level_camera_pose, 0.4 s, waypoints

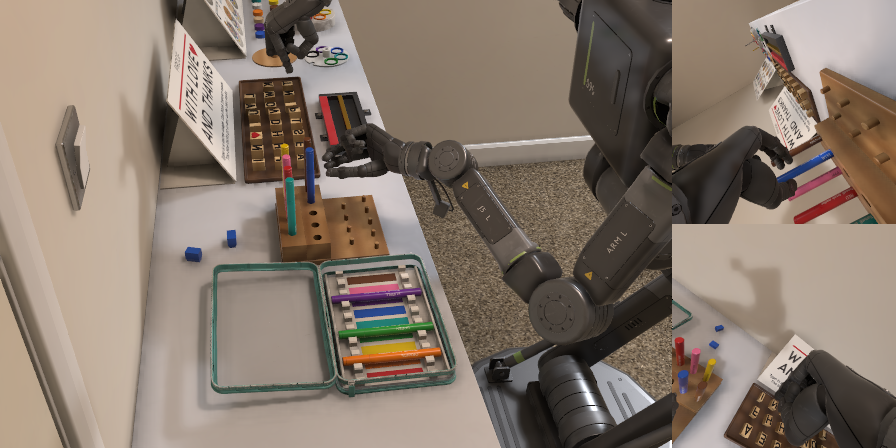R -90 599 1265, 0 100 0, -99 0 -13, 0, tips 21 44 80, 18 47 124, 6 44 75, -10 40 67, -22 39 60. L -12 724 1121, -97 19 -13, 14 1 -99, 20, tips 15 -29 125, 24 -64 126, 6 -64 126, -10 -41 65, -22 -39 60. Base. Camera 851, -1 61 80, 100 1 0
R477650566500600500401500487000t500500500i500500500m500500500r500500500l500500500 L497681530403519487514501401020t500500500i500500500m500500500r500500500l500500500 B500500500

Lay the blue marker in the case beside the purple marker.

R477650566499600500401499487000t501501500i500501500r500500501l500500501 L488684531402512487513500401011t500494500i500507500m500506500l501500500
